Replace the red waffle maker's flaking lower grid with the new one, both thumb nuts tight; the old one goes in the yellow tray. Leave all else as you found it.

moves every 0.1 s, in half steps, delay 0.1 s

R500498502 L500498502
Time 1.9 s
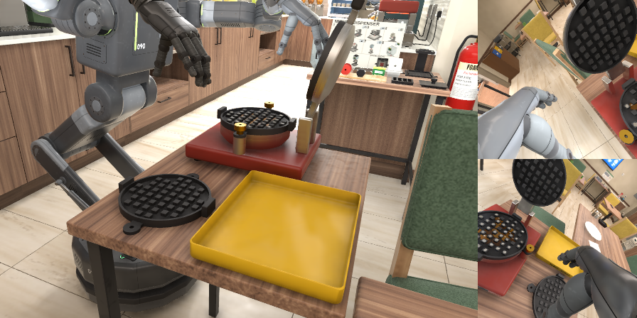C524 R474535430500600500590500456096t515488623i521606624m504606625r487607622l472604602e375471430 L546530497500600500411500545096t515512623i521394624m504394625r487393622l472396602e529510582

L499498504
hold
L499498506 B500498500
L501498506 B500497500
L501498506 B500497500
L501498508 B500497501
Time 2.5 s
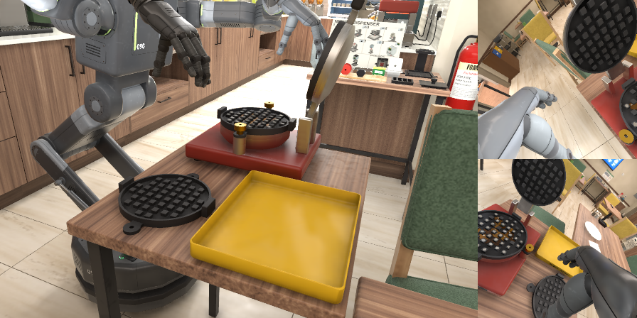C524 R474535430500600500590500456096t515488623i521606624m504606625r487607622l472604602e375471430 L546530497500600500411500545096t515512623i521394624m504394625r487393622l472396602e529510582

R499496504 L502498512 B501495501
L504498513 B501495501
L504498511 B500494500
L504498513 B500493500
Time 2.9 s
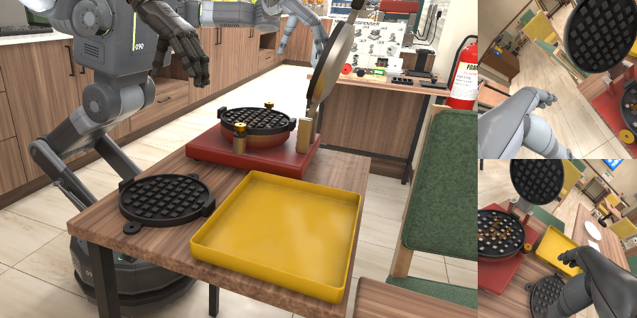C524 R474535428500600500590500456096t515488623i521606624m504606625r487607622l472604602e375471428 L546530497500600500410500544096t515512623i521394624m504394625r487393622l472396602e529511582

L501496516 B501493501
L503498517 B501492501
L507500517 B500491501
L507498517 B500491501
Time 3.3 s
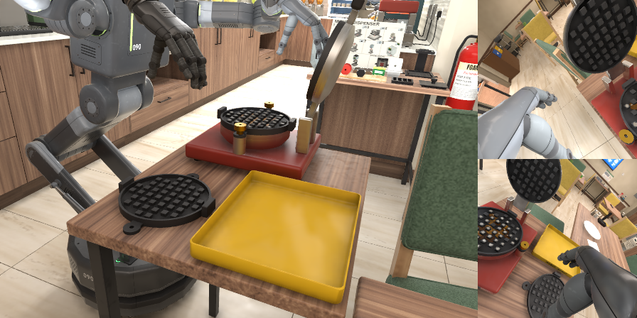C524 R473535425500600500590500456096t515488623i521606624m504606625r487607622l472604602e374471425 L546530497500600500410500544096t515512623i521394624m504394625r487393622l472396602e528511582

L505496519500502500500 B501491501
L507496521 B501489501
L509498522 B501489501
L507498521 B501488501
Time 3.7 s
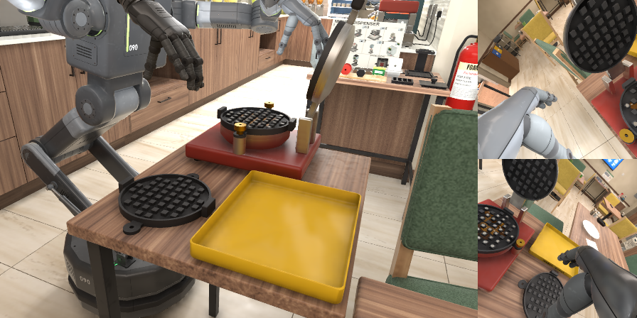C524 R471535421500600500590500456096t515488623i521606624m504606625r487607622l472604602e372471421 L546530497500600500411500545096t515512623i521394624m504394625r487393622l472396602e526512581

L506498523 B501488501
L508498524 B501487502
L508498524 B501487502
L510498526 B501486501
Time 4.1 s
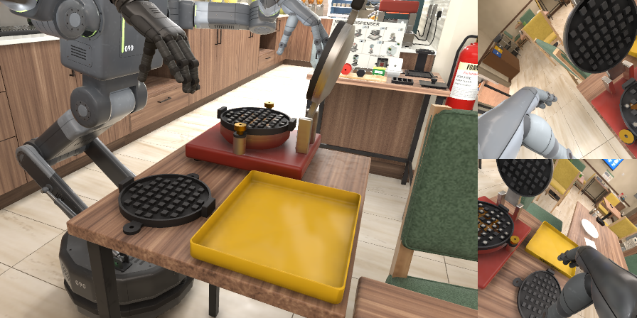C524 R470535416500600500590500457096t515488623i521606624m504606625r487607622l472604602e371471416 L546530497500600500410500544096t515512623i521394624m504394625r487393622l472396602e524513581

L510498528500502500500 B501486501
L508498528 B501485502
L510498528 B501485502
L510498528 B501485501
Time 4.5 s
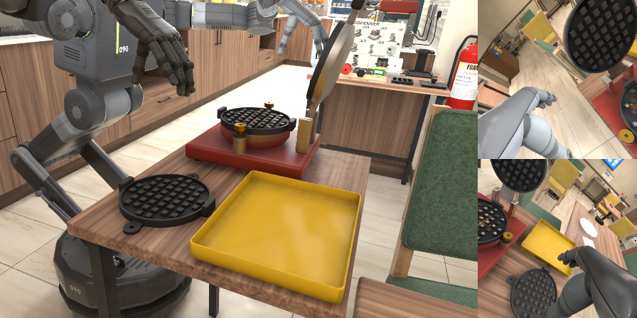C524 R468535411500600500590500457096t515488623i521606624m504606625r487607622l472604602e369471410 L546530497500600500411500545096t515512623i521394624m504394625r487393622l472396602e522513581

L510498528 B501484501
L510498528 B501484502
L511496530e497496530 B501484502
L511496530500502500500 B501484502
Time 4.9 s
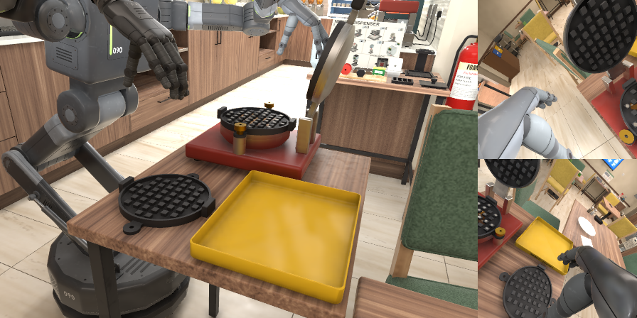C524 R466535405500600500591500457096t515488623i521606624m504606625r487607622l472604602e367471403 L546530497500600500410500544096t515512623i521394624m504394625r487393622l472396602e519514580

L511498532 B501483502
L511498530 B501483502
L509498530 B501483501
L511498532 B501482501
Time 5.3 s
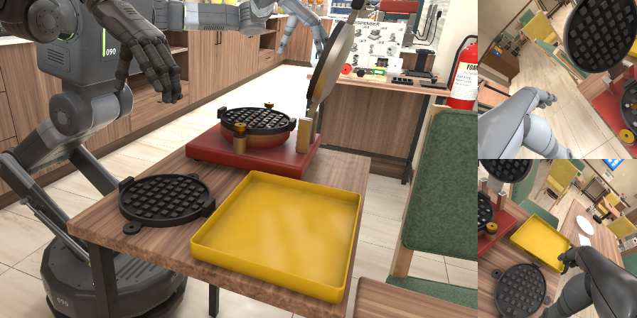C524 R464535398500600500591500458096t515488623i521606624m504606625r487607622l472604602e365471396 L546530497500600500411500545096t515512623i521394624m504394625r487393622l472396602e515514580

L511498532 B501482502
L511498530500502500500 B501483502
L511498530 B501483502
L513498532 B502482502
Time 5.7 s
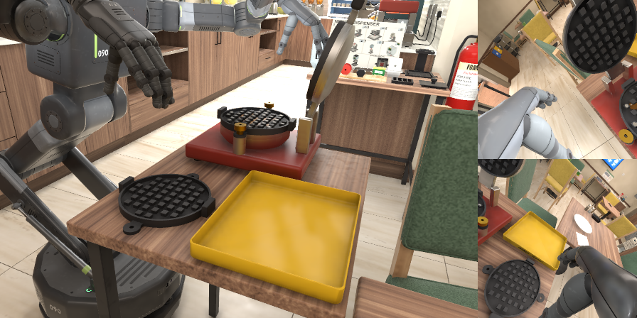C524 R462535392500600500591500458096t515488623i521606624m504606625r487607622l472604602e363471389 L546530497500600500411500545096t515512623i521394624m504394625r487393622l472396602e511515579

L511498532 B502482502
L511498530 B501483502
L509498530 B501483502
L511498534 B501483502
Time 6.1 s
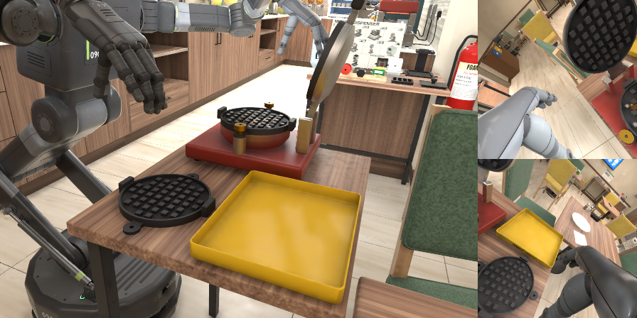C524 R460535385500600500591500459096t515488623i521606624m504606625r487607622l472604602e361471382 L546530497500600501410499545096t515512623i521394624m504394625r487393622l472396602e506515577

L511498530498502500500 B501483502
L511498530 B501483501
L509498530 B501483501
L510498528 B501483502
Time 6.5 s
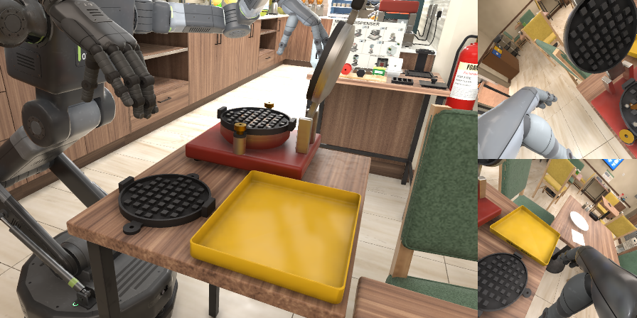C524 R458535378500600500591500459096t515488623i521606624m504606625r487607622l472604602e359471375 L546530497500600500411500545096t515512623i521394624m504394625r487393622l472396602e501516576

L510498528 B501484502
L510498528 B501484502
L510498528500502500500e491494519 B501485502
L510498528 B501485502
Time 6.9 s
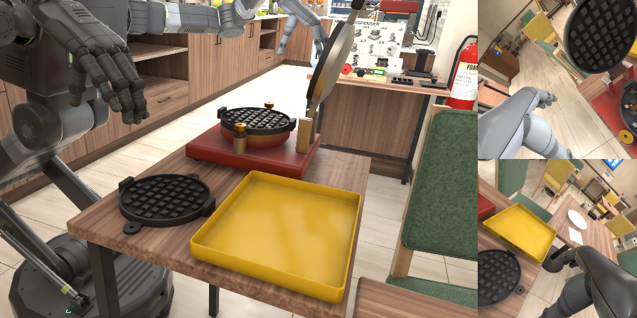C524 R456535372500600500592500460096t515488623i521606624m504606625r487607622l472604602e357471368 L546530497500600500410500545096t515512623i521394624m504394625r487393622l472396602e496516573

L510496528 B501485501
L508498526 B501485501
L508498524 B501486501
L508498524 B501487502
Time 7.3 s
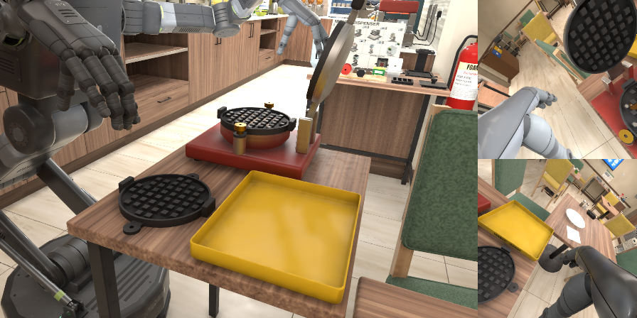C524 R454535366500600500592500460096t515488623i521606624m504606625r487607622l472604602e356471361 L546530497500600500411500545096t515512623i521394624m504394625r487393622l472396602e492516571

L508498524 B501487502
L506498523 B501487501
L507498521 B501488501
L505498519 B501489501
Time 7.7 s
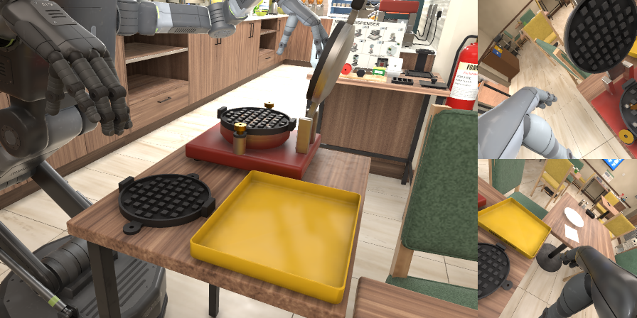C524 R453535361500600500592500461096t515488623i521606624m504606625r487607622l472604602e354471356 L546530497500600500410500544096t515512623i521394624m504394625r487393622l472396602e488516569

L507498519500502500500 B501489501
L507498519 B501489501
L505498517 B501490501
L504498515 B501491501
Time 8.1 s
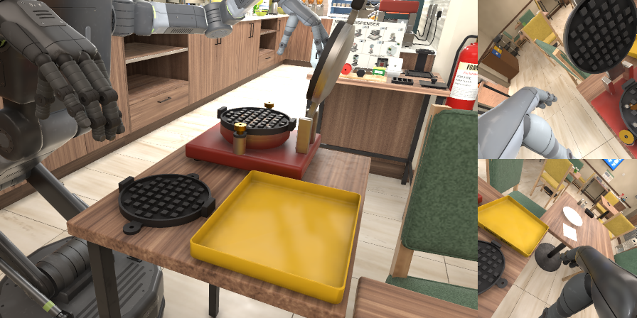C524 R452535357500600500592500461096t515488623i521606624m504606625r487607622l472604602e353471351 L546530497500600500411500545096t515512623i521394624m504394625r487393622l472396602e485516567

L504498515 B500492501
L504498515 B500493501
L502496514 B501493501
L502496512 B501494501
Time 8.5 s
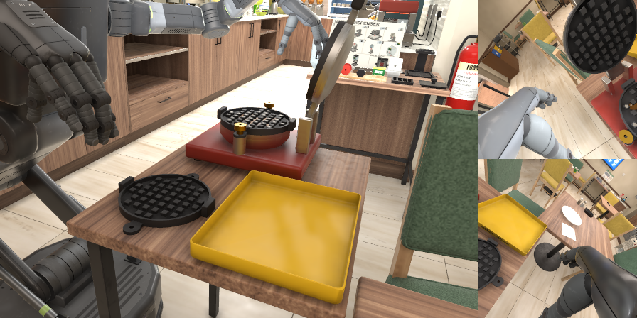C524 R451535354500600500592500461096t515488623i521606624m504606625r487607622l472604602e352471348 L546530497500600500411500545096t515512623i521394624m504394625r487393622l472396602e483516565

L503498509 B500494500
L503498509 B500495500
L501496508 B500496500
L501498508 B500497501
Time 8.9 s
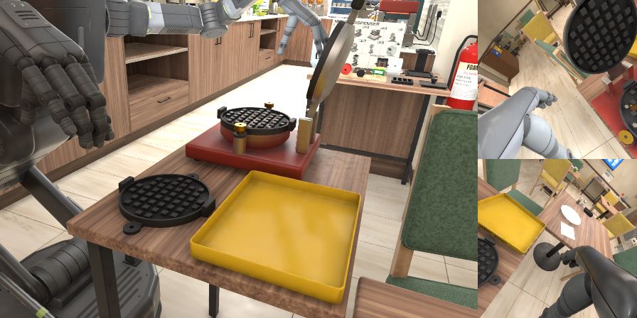C524 R450535352500600500592500461096t515488623i521606624m504606625r487607622l472604602e352471345 L546530497500600500410500545096t515512623i521394624m504394625r487393622l472396602e481516563

B500497501
L499498504
B500499500
hold
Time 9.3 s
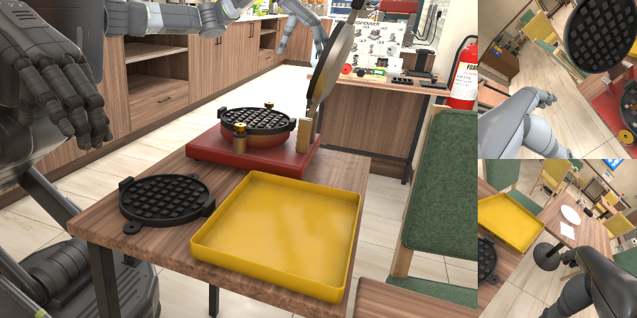C524 R450535351500600500592500462096t515488623i521606624m504606625r487607622l472604602e352471344 L546530497500600500410500544096t515512623i521394624m504394625r487393622l472396602e480516563

hold
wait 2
R496498497500502498500
R493496491502506498500
R490496484505508497500
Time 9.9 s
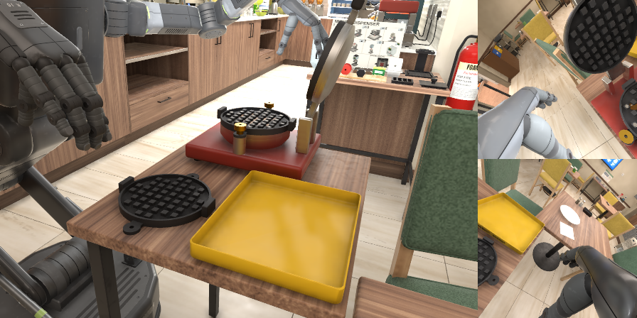C524 R450535351501600500592500460096t515488623i521606624m504606625r487607622l472604602e351471344 L546530497500600500410500544096t515512623i521394624m504394625r487393622l472396602e480516563

R487496478507512495500
R484498473511516494500
R482498471513518492500
R482502471515520492500e470552485
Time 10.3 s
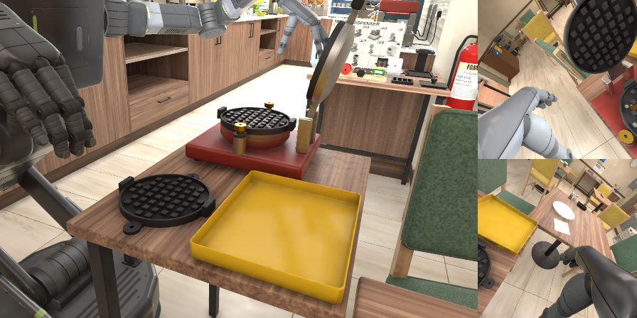C524 R448535346505600507588499452096t515488623i521606624m504606625r487607622l472604602e347476343 L546530497500600500410500544096t515512623i521394624m504394625r487393622l472396602e480516563

R484508471518522491500e472562483
R486512473522522491500e476566484
R491518478524522492500e478570484
R498522488526520492500e491580482
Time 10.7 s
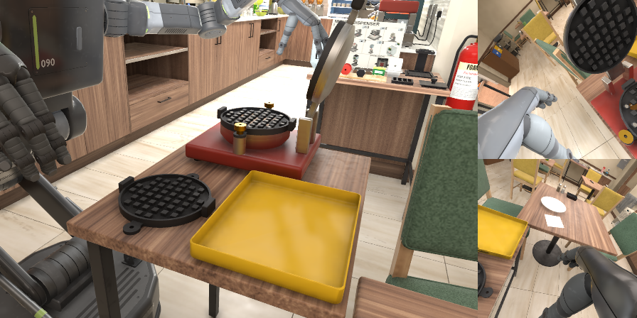C524 R445537340513597520579502438096t515488623i521606624m504606625r487607622l472604602e341489340 L546530497500600500410500544096t515512623i521394624m504394625r487393622l472396602e480516563

R507526497528518492500e501586482
R517528507530514493500e515588482
R527530521531510495500
R539528535529506497500e543588483
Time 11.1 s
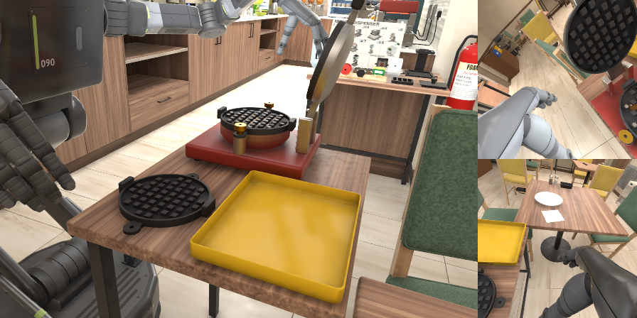C524 R448542341522590538571512431096t515488623i521606624m504606625r487607622l472604602e341506336 L546530497500600500410500544096t515512623i521394624m504394625r487393622l472396602e480516563

R551526549529502499500e563584484
R563516561526496500500e579576486
R567510574522492504500e593562491
R574504591518488503500e606548495
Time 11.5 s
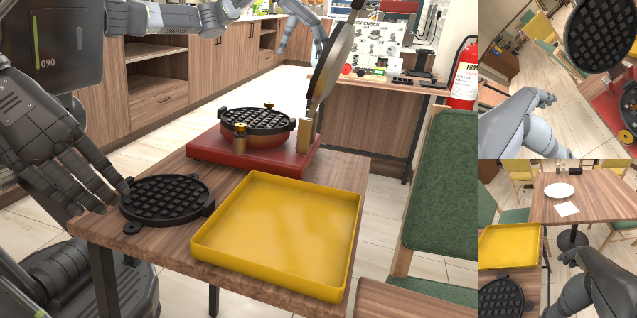C524 R460547352522580556571525435096t515488623i521606624m504606625r487607622l472604602e353524332 L546530497500600500410500544096t515512623i521394624m504394625r487393622l472396602e480516563

R576498607512484504500e618530499
R576490620503478505500e629518507
R570482629497476506500e635502516
R560476631491476505500e632484525
